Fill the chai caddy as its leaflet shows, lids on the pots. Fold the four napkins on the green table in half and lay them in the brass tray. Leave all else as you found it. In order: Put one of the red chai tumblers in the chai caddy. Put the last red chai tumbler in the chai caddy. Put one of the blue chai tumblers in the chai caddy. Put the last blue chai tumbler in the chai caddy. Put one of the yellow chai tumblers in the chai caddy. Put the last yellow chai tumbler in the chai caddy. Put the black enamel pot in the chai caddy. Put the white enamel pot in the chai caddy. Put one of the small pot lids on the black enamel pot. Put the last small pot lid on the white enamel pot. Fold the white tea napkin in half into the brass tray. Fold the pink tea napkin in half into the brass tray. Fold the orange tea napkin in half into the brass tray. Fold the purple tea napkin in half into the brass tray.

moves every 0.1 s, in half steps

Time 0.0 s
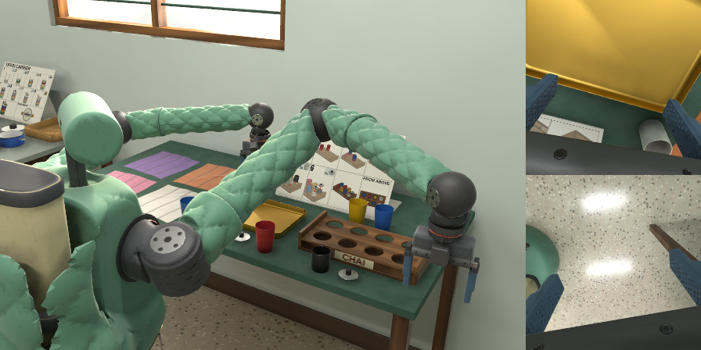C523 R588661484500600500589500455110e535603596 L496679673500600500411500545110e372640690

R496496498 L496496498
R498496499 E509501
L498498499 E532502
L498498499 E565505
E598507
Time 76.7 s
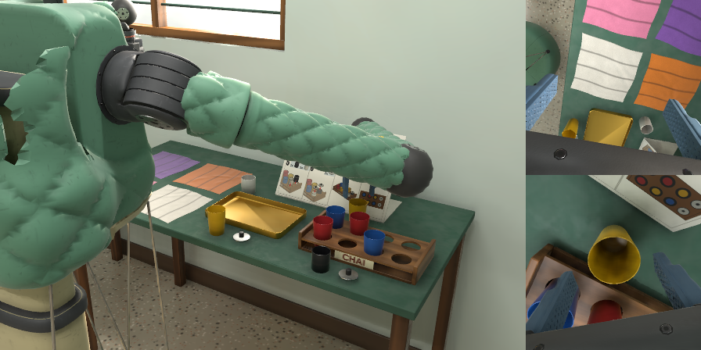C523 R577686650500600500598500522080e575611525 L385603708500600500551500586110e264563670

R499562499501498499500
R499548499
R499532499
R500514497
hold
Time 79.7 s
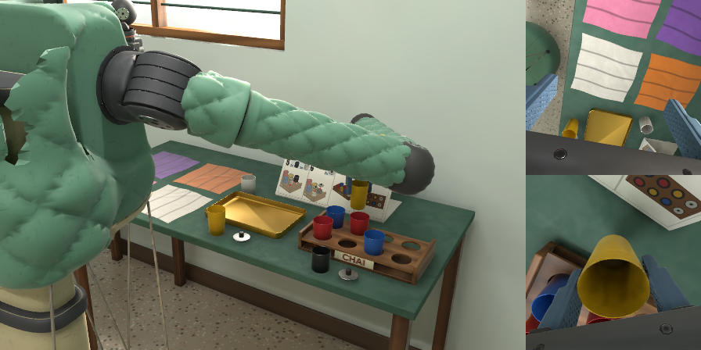C523 R577679650500600500597500523059e577608524 L385603708500600500551500586110e264563670

R502420483
R513442460
R522464435
R525486423
R525492420
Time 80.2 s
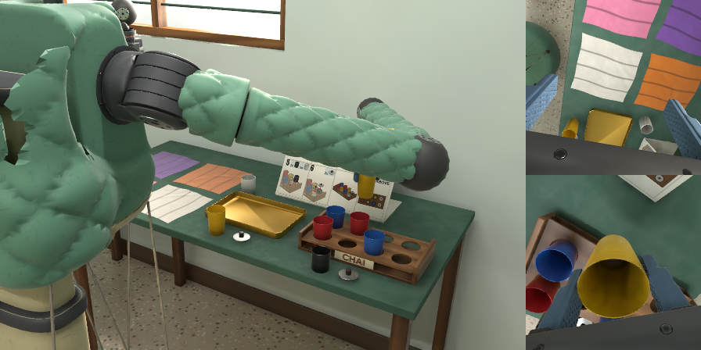C523 R580666638500600500597500523059e580601511 L385603708500600500551500586110e264563670

R527496418
R525498420
R527498418
R524502421
R521518433
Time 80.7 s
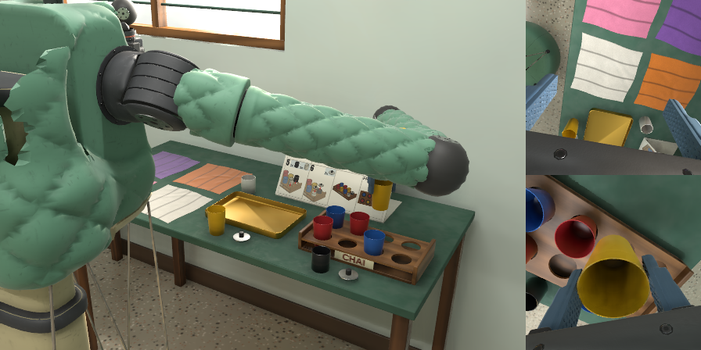C523 R588666617500600500597500523059e582594491 L385603708500600500551500586110e264563670

R516540444e498496473
R510558466e497508494
R502566489
R499554499
R497536500
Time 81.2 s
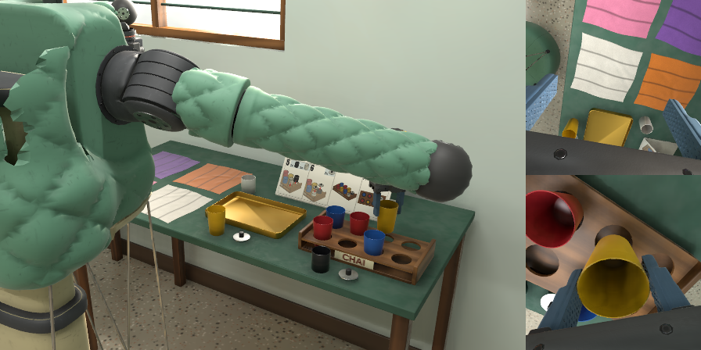C523 R591681610500600500597500523059e581595487 L385603708500600500551500586110e264563670

R497516497
hold
hold
R497494500
hold
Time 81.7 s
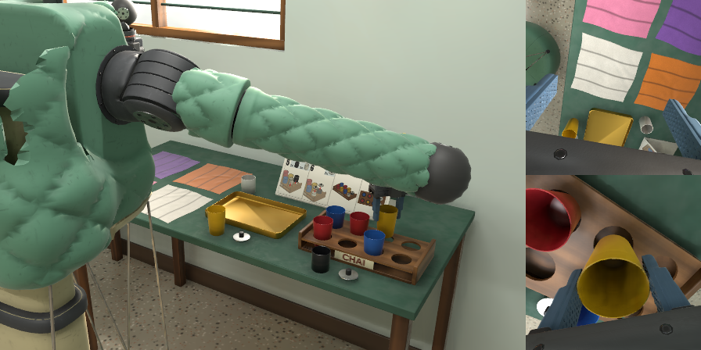C523 R591684609500600500597500523059e581596487 L385603708500600500551500586110e264563670

hold
hold
R497496500
hold
hold
hold
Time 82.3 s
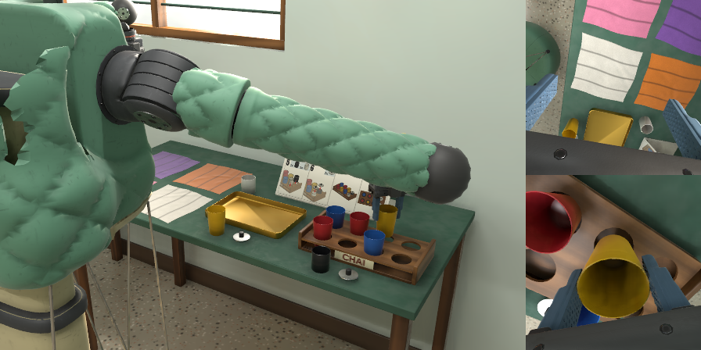C523 R590684610500600500597500523059e581596487 L385603708500600500551500586110e264563670

R499500499
R499508499
R499516499501502499500
R499520499
R499524499
